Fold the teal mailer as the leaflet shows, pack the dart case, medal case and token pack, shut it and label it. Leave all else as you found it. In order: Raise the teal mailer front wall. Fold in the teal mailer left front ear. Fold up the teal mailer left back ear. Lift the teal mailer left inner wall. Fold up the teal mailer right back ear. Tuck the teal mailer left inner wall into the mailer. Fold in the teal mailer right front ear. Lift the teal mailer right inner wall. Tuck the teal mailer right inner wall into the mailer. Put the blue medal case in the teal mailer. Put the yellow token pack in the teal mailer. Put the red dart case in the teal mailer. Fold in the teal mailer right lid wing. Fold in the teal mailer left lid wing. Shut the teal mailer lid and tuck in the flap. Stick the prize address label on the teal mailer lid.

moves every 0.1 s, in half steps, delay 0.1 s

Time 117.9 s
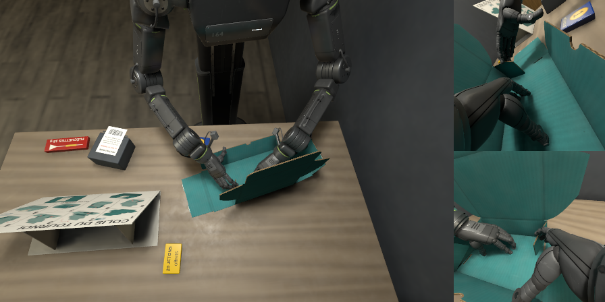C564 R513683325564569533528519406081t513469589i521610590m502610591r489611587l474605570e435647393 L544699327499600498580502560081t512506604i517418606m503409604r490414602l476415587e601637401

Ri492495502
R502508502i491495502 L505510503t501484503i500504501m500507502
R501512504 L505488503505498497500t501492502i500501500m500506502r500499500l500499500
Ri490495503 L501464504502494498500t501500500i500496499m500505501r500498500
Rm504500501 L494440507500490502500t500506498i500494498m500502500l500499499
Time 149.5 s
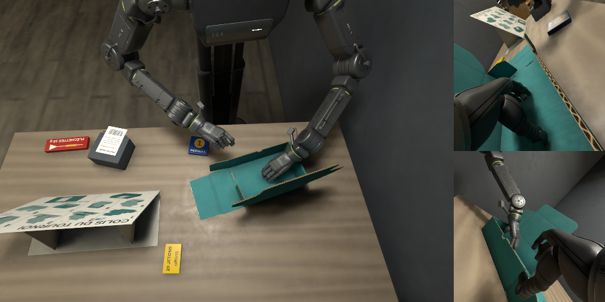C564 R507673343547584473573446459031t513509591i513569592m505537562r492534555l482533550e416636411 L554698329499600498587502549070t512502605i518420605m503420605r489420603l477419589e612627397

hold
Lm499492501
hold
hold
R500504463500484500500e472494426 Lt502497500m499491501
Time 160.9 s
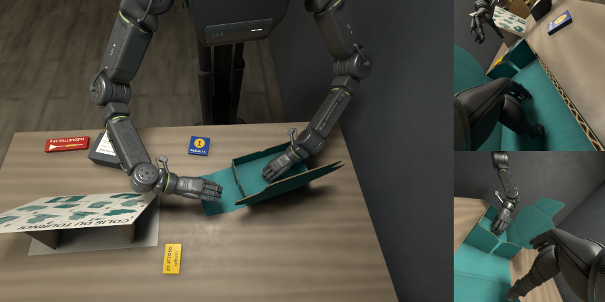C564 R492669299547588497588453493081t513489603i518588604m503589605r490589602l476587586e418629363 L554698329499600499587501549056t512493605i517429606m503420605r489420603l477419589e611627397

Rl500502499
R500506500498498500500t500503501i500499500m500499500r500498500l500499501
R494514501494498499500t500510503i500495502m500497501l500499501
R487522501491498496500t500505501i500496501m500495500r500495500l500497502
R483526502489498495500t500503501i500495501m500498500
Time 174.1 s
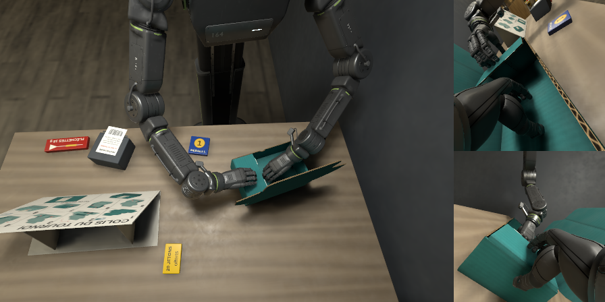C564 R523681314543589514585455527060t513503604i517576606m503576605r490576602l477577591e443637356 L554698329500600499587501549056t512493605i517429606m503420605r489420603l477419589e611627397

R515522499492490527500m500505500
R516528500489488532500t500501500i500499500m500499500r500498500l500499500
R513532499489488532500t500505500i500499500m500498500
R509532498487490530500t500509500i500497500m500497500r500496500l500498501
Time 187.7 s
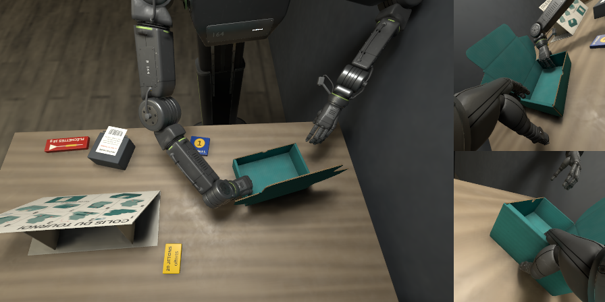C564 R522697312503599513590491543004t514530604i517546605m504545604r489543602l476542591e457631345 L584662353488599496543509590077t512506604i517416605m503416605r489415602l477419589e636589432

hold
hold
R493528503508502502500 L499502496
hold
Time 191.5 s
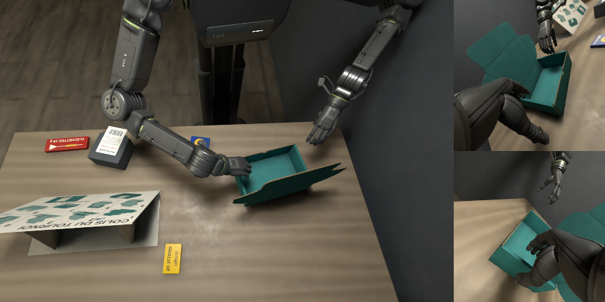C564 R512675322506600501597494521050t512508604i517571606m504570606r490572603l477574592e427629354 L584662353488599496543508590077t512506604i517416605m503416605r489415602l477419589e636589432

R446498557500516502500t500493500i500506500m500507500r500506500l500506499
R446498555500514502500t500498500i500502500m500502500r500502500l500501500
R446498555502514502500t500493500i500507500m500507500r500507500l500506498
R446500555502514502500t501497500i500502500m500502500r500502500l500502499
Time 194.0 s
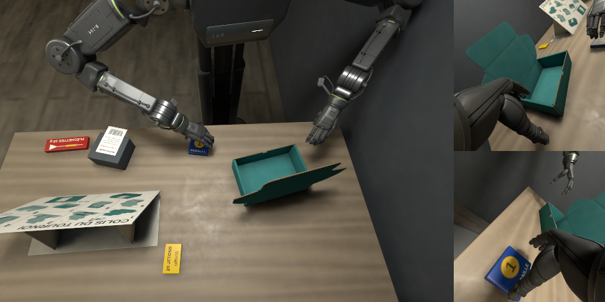C564 R481685354501600500600499490081t512489603i518587605m503589605r489590602l477586587e394612381 L584662353488599496543508590077t512506604i517416605m503416605r489415602l477419589e636589432

hold
R497532503
R497562503
R497576503
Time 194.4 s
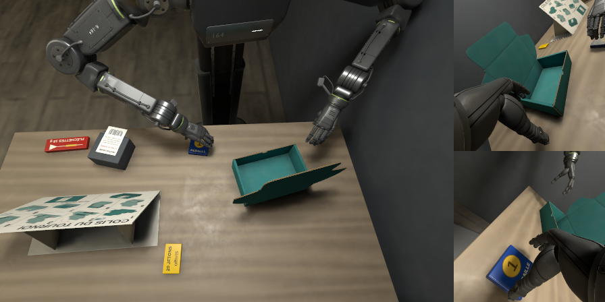C564 R481689355502600500600498490081t512489603i518587605m503589605r489590602l477586587e395614381 L584662353488599496543508590077t512506604i517416605m503416605r489415602l477419589e636589432

R499568504
R500544502
hold
R498504502500502500500
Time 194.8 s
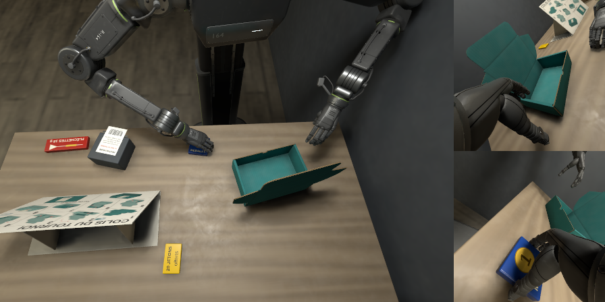C564 R481699355502600500600498490081t512489603i518587605m503589605r489590602l477586587e398619382 L584662353489599496543508590077t512506604i517416605m503416605r489415602l477419589e636589432

R498500502t500507501i500499500m500497500r500497500l500497501
Rt500510501m500495500r500495500l500496502
Rt500507501m500495500r500495500l500495502
R500500502t500502501i500501500m500495500r500495500l500495502
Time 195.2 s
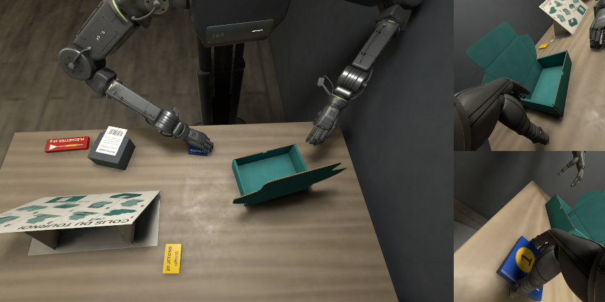C564 R480699355502600500599498489079t513494604i518587605m503585605r489586602l477580589e398618382 L584662353488599496543508590077t512506604i517416605m503416605r489415602l477419589e636589432

Rm500495500r500495500l499495502
Rm500495500r500495500l499495501
Rt500516502i500495501m500498500r500499500l499505498
Rt501529502i500489503m500496501r500498500l500507497
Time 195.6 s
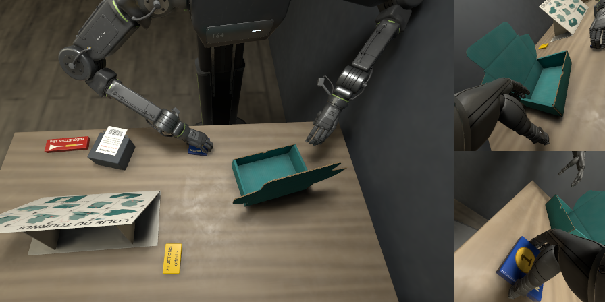C564 R481699355502600500599498489080t513492604i518586605m503583605r489582602l477573592e398619382 L584662353488599496543508590077t512506604i517416605m503416605r489415602l477419589e636589432

R500496502t501538500i500484503m500493501r500496501
R500478502m500491500
R500456500t500534499i499484503m500490500r501494501
R504436501t500533499i499483503m500489500l499503499
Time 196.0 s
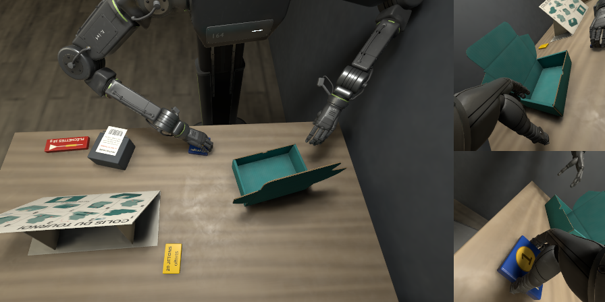C564 R481694355502600500599498489076t513497605i517586605m503584605r489584602l478578590e397617382 L584662353488599496543508590077t512506604i517416605m503416605r489415602l477419589e636589432

R508422500
R514412501
R516412500
R514436501
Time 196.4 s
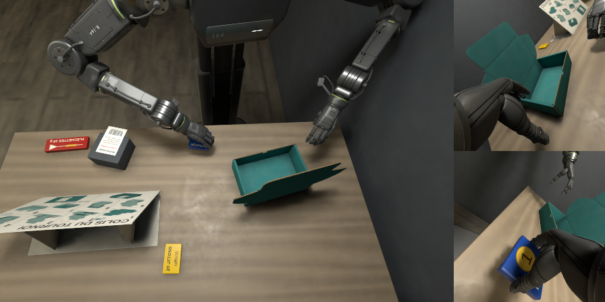C564 R483681355501600500599499489076t513497605i517586605m503584605r489584602l477581590e394612380 L584662353488599496543508590077t512506604i517416605m503416605r489415602l477419589e636589432

hold
Rt499532499i500483503
hold
hold
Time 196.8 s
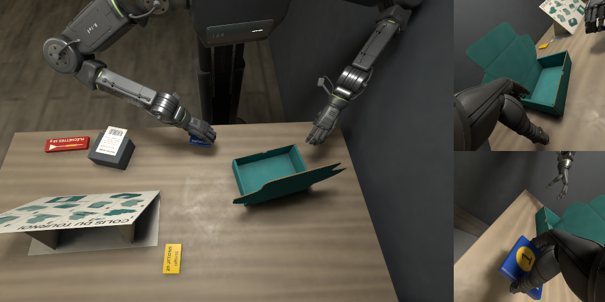C564 R484677355501600500599499489076t513496605i517586605m503584605r490584602l477581589e394611380 L584662353488599496543508590077t512506604i517416605m503416605r489415602l477419589e636589432

R533476489500494500500
R569456475500488500500
R601450464500484500500
R612460458500482500500
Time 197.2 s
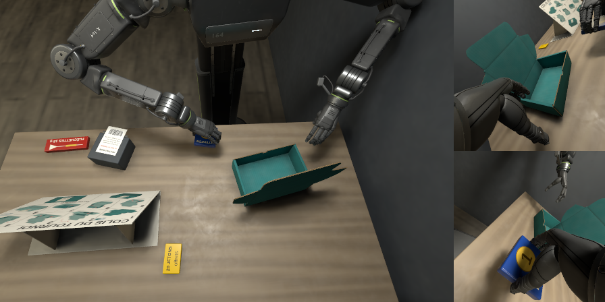C564 R493672351501600500600499495076t513496604i517586605m503584605r490584602l477581589e400619376 L584662353489599496543508590077t512506604i517416605m503416605r489415602l477419589e636589432

R617478457500482500500
R619490455498482500500
R620498458498484498500
R621500456498484498500
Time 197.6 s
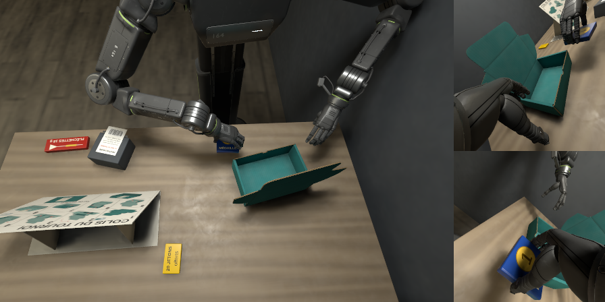C564 R514670343501600500600499505076t513496604i517586605m503584605r490584602l477581589e421632364 L584662353489599496543508590077t512506604i517416605m503416605r489415602l477419589e636589432

R621500456500484498500t498532499i500484503m501489500
R621500456498484500500
R621500456498484500500
R619500455498484498500
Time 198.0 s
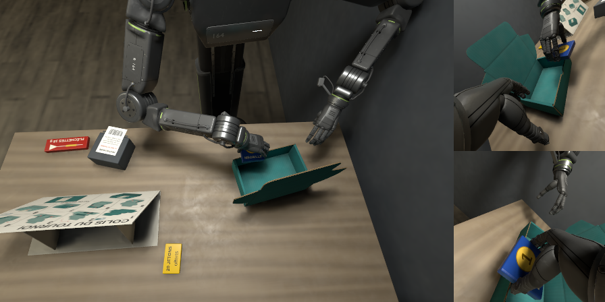C564 R535670335501600501599499515076t511496604i518586605m504584605r490584602l477581589e443636354 L584662353489599496543508590077t512506604i517416605m503416605r489415602l477419589e636589432

R619500455498484498500
R617502457498484498500e622466450
R601516462498486498500e607464461
R579536469498490498500t501532500r500493501
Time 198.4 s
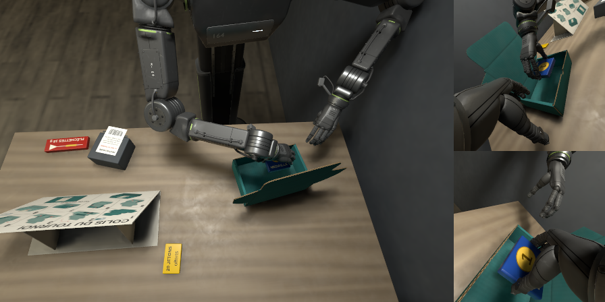C564 R556671328501600501597499525076t511496604i518586605m504584605r490584602l477581589e464631346 L584662353488599496543508590077t512506604i517416605m503416605r489415602l477419589e636589432

R546564480
R519586490
R500602498498500500500
R496604501
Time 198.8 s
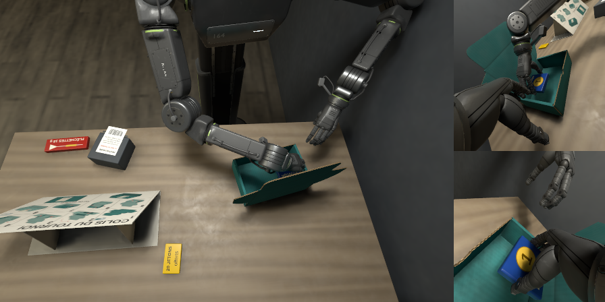C564 R562686325501600501596499528076t512496604i518586605m504584605r490584602l477581589e474631347 L584662353488599496543508590077t512506604i517416605m503416605r489415602l477419589e636589432

R495588503
R496566501
R496538501
hold
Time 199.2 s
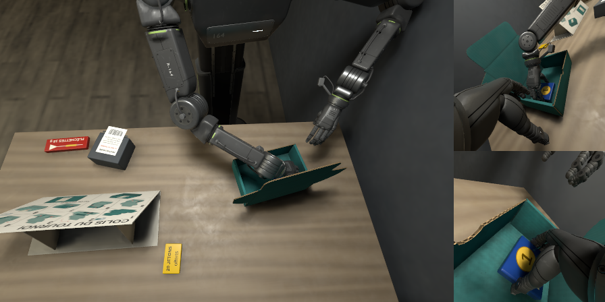C564 R562697325501600501596499528076t512496604i518586605m504584605r490584602l477581589e478633351 L584662353488599496543508590077t512506604i517416605m503416605r489415602l477419589e636589432

Rt502532500i499484503
hold
hold
hold
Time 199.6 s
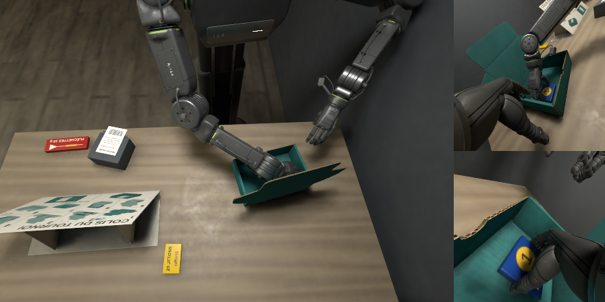C564 R562698325501600500596499528076t513496604i518586605m504584605r489584602l477581589e478633351 L584662353488599496543508590077t512506604i517416605m503416605r489415602l477419589e636589432

hold
Rt500516501i500492502m500495500r500497501
Rt499500500i500499500m500500501r500501500
Rt500499500i500501500m500501500l500501500
Rt500499500i500501499m500502500r500502500l500502499
Rt500499501i500501500m500502500r500502500
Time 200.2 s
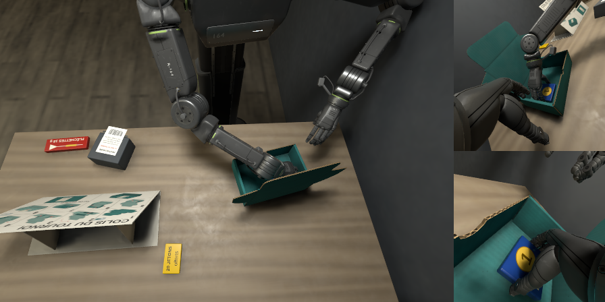C564 R562698325501600500596499528081t513493604i518587605m504585605r489585602l477581589e478633351 L584662353488599496543508590077t512506604i517416605m503416605r489415602l477419589e636589432

Rt500499500m500503500r500503500l500503498
Rt500498500m500503500r500503500l500504498
hold
Rt500499500
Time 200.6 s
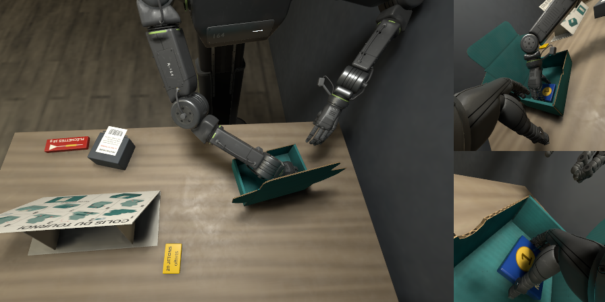C564 R562698325501600500596499528081t513491604i518588605m504588605r489588602l477583589e478633351 L584662353488599496543508590077t512506604i517416605m503416605r489415602l477419589e636589432

hold
hold
Rt500501500
hold
hold
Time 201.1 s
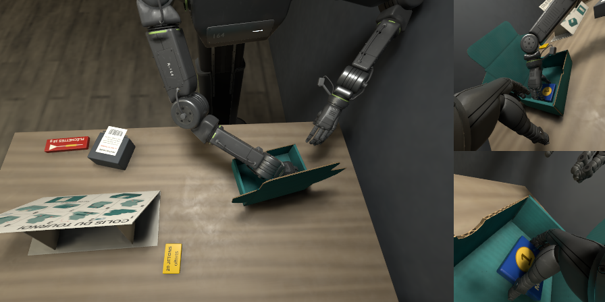C564 R562698325501600500596499528081t513490603i518588605m504589605r489589602l477584588e478633351 L584662353488599496543508590077t512506604i517416605m503416605r489415602l477419589e636589432

hold
hold
R498484502
R498456502t500502500
R498428502
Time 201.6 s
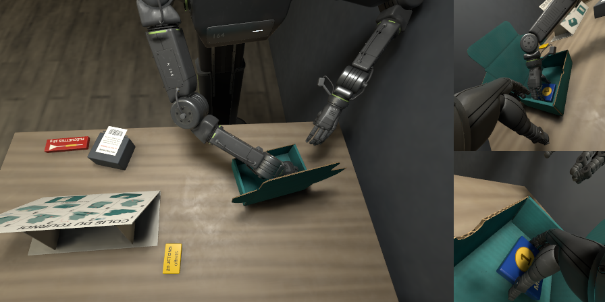C564 R562695325501600500596499528081t513491603i518588605m504589605r489589602l477584588e477633351 L584662353488599496543508590077t512506604i517416605m503416605r489415602l477419589e636589432

R498414502t500499500i500501500m500501500r500501500l499504498
R498412502
R498412502
R491420502
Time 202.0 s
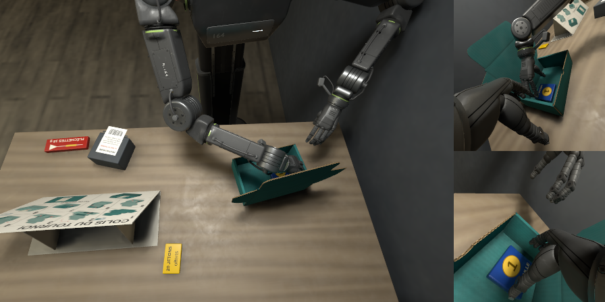C564 R562680325501600500596499528081t513490603i518587605m504589605r489590602l476588586e472631347 L584662353488599496543508590077t512506604i517416605m503416605r489415602l477419589e636589432

R481434502
R479456503
R485476503
hold
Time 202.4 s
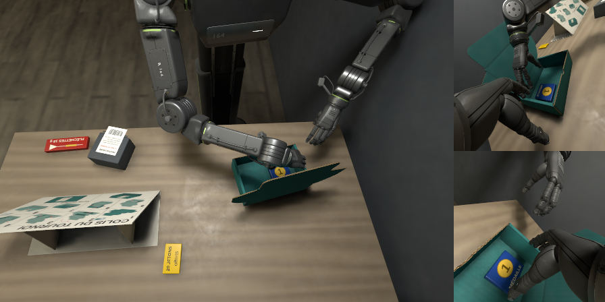C564 R559672325501600500596499528081t513490603i518587605m504590605r489590602l476588585e469630345 L584662353488599496543508590077t512506604i517416605m503416605r489415602l477419589e636589432

hold
hold
Ri500502499
Rt500497499i500505498m500502499
Rt500490495i500512494m500507496r500504498l500501499
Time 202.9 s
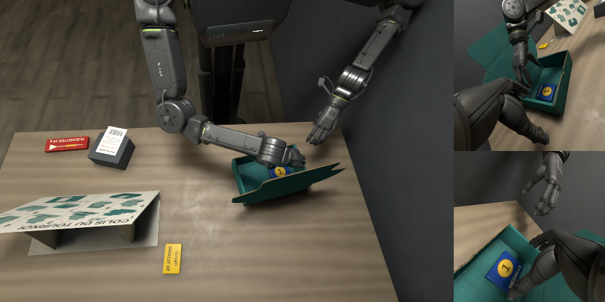C564 R559671325501600500596499528081t513490603i518587605m504590605r489590602l476588585e469629345 L584662353488599496543508590077t512506604i517416605m503416605r489415602l477419589e636589432

Rt499484491i500518490m500515491r500508496l499506496
Rt498483488i500517488m500516489r500516490l498513490
Rt499488490i500514489m500511492r500516488l498515487
Rt501493493i500509492m500508493
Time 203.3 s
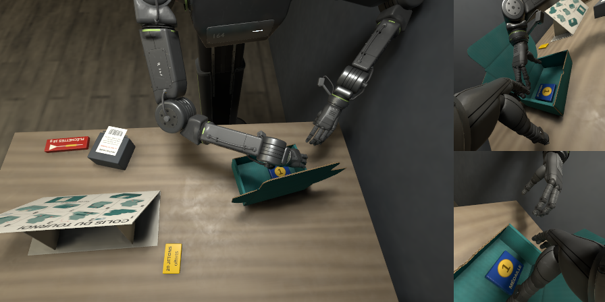C564 R559671325501600500596499528081t512473594i518604596m503605596r489602596l475596580e469630345 L584662353488599496543508590077t512506604i517416605m503416605r489415602l477419589e636589432

Rt501497497i500505495r500507494
Rl499504495
R489498502500502498500i500499500r500501499l500502497
R457496498501516496500
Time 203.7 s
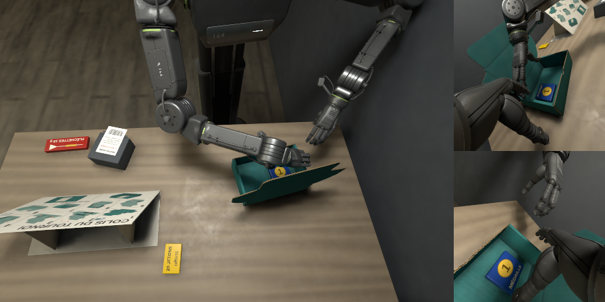C564 R559671325501600500596499528081t513469589i518610590m503610591r489611588l474605571e468630345 L584662353488599496543508590077t512506604i517416605m503416605r489415602l477419589e636589432

R421494494500530492500t500501500r500499501
R393494492500542490500t500503502i500498501m500499500l500501499
R383494492501544488500t500501501i500499501m500499501r500499501
R381494489501546488500t500502502e373510543
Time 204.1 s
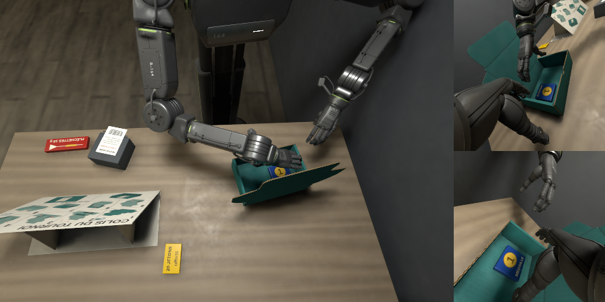C564 R547671324506600500599494510081t513470590i518608591m503610591r489610589l475604572e450634349 L584662353488599496543508590077t512506604i517416605m503416605r489415602l477419589e636589432

R384496488500546490500t500500501m500499502r500499501l500499500
R389496485500546492500t500502501i500499500m500499500l500499501
R393498482497546493500t500500501i500499501m500498501r500499501
R402500480497546497500t500502501i500499501m500499500
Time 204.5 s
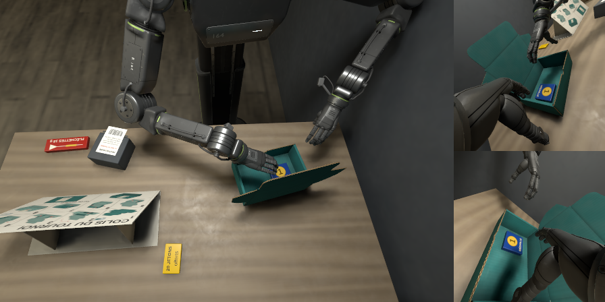C564 R527670321512599497598488483081t513471591i517608591m503609592r489609589l475603572e430634358 L584662353488599496543508590077t512506604i517416605m503416605r489415602l477419589e636589432

R410500479494546499500t500500501m500499501r500499501
R415500476494546501500t500502501l500500501
R418500473493548503500t500500501i500499501m500499502r500499501
R420502472493548503500t500501501i500498501m500501500
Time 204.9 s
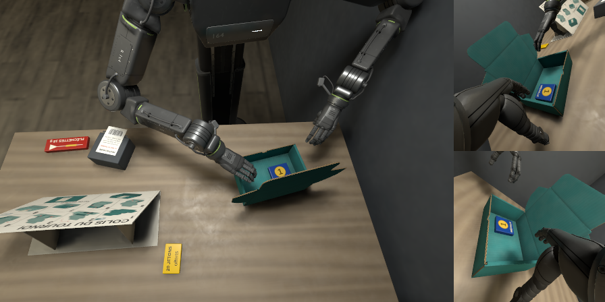C564 R512670317512599491589486457081t513473593i517607592m503608593r489608590l474604572e420633367 L584662353488599496543508590077t512506604i517416605m503416605r489415602l477419589e636589432

R420504472493548503500i500499501m500499501r500499501l501499501
R421504470493546503500t500502500i500498501
R423504468493546503500t500500499i500500501m500498502r500499501l500500501
R428504463493548505500t500502501i500499501m500499501
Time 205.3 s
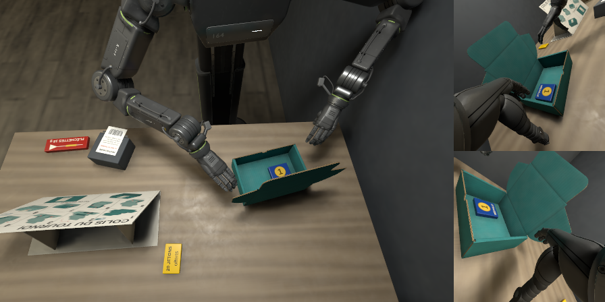C564 R498670311507599485574484434081t513474593i517605593m503607594r489607591l475601574e415633375 L584662353488599496543508590077t512506604i517416605m503416605r489415602l477419589e636589432

R435506454493548505500t500499500m500499501r500498501
R436508438497544505500t500500501i500498501m500498500
R436512420503542507500t500504502i500496502m500497501l500499501
R441514398506538510500t500501500i500499501m500499501
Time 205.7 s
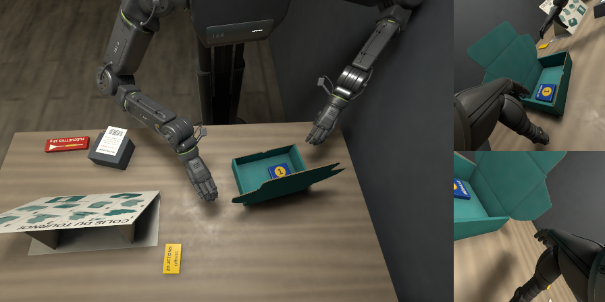C564 R486671302500598481554484417081t513474594i517604595m503605595r489605592l475602574e417635378 L584662353488599496543508590077t512506604i517416605m503416605r489415602l477419589e636589432

R449518384508538510500t500503502i500498501m500499501r500499501l501499501
R452518376508538510500t500498499i500501500m500501500
R457518373508538508500t500502502i500498501m500499500r500499501
R459518374508538508500t500498499i500501500m499500500
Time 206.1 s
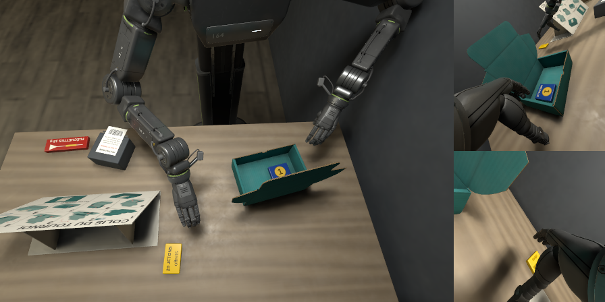C564 R476675280491599488531491405081t513476595i517603596m503604596r489604593l476601575e426636367 L584662352489599496543508590077t512506604i517416605m503416605r489415602l477419589e636589432

R459518374508536510500t500502501i500498501m500498501r500499501l500499501
R459518374508536510500t500499500i501500500m500499501
R461520376508536510500t500502501i500498501
R469540401506530508500t500499500i500501500
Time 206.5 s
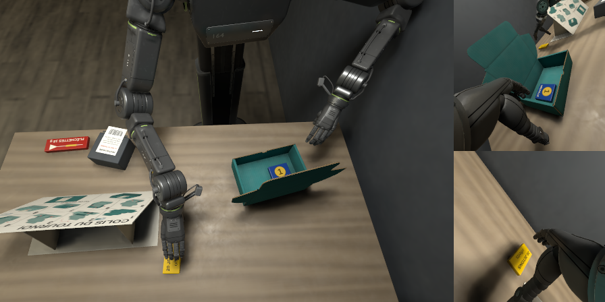C564 R468679258484599497510498400081t513477596i518601596m503603597r489603594l476600576e440632351 L584662353489599496543508590077t512506604i517416605m503416605r489415602l477419589e636589432

R479558430505520505500
R490552465501510504500t500499499
R497528487500504502500
hold
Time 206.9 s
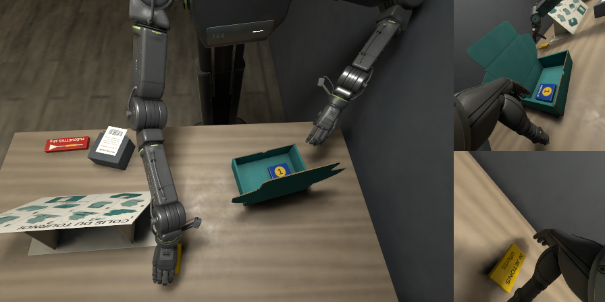C564 R465687249481598501500501400081t513476596i517603596m503603597r489603594l476600576e450627342 L584662352488599496543508590077t512506604i517416605m503416605r489415602l477419589e636589432

L497498503
hold
R500504502t500502502i500497501m500498502r500497501l501499502
R498526502498500500500t500503502i500496502m500499500
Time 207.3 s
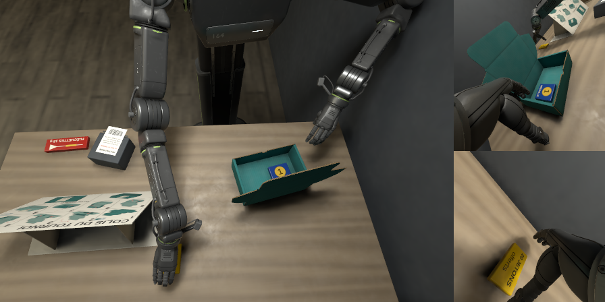C564 R465687249481598500500500400081t513476595i517602596m503603597r489603594l476600576e451627342 L584662353488599496543508590077t512506604i517416605m503416605r489415602l477419589e636589432

R498552502496500499500t500502501i500496502m500498501r500497502
R498562502t500502502i500501500m500499500r500498502l500498502
R500556502t500505502i500499501m500498501
R500534502t500512505i500495502m500496502
